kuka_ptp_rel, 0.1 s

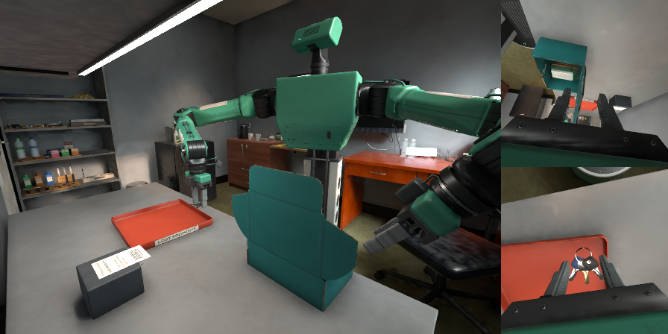R joints 66 67 -90 117 72 -76 67, 465 -340 88, -1 0 -100, 25 97 0, 49. L joints 76 43 -77 64 120 -85 -87, 690 269 217, -16 -63 -76, 97 -25 0, 44. Torso joints 688. Base. Camera 1099 255 429, -84 -48 -23, -49 87 -2

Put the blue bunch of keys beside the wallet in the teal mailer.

R: PTP_REL {A1 0.47, A2 -3.57, A3 0.48, A4 0.51, A5 -0.10, A6 -1.93, A7 3.95}
R: GRIP(32.2)
L: PTP_REL {A1 -0.01, A2 0.08, A3 0.00, A4 0.17, A5 -0.01, A6 0.06, A7 0.06}
